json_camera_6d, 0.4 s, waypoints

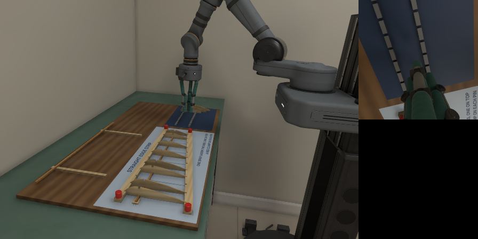R 40 -48 1171, -4 94 33, 95 -7 31, 18. Base. Camera 1224, 4 -94 -34
{"arm": {"position": [0.040, -0.048, 1.171], "rotation": [-0.313, -0.328, 0.891, 0.949, -0.068, 0.308], "gripper": 0.018}, "base": [0.000, 0.000, 0.000]}

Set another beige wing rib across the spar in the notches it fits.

{"arm": {"position": [0.066, -0.083, 1.306], "rotation": [-0.311, -0.334, 0.890, 0.949, -0.067, 0.307], "gripper": 0.018}, "base": [0.000, 0.000, 0.000]}
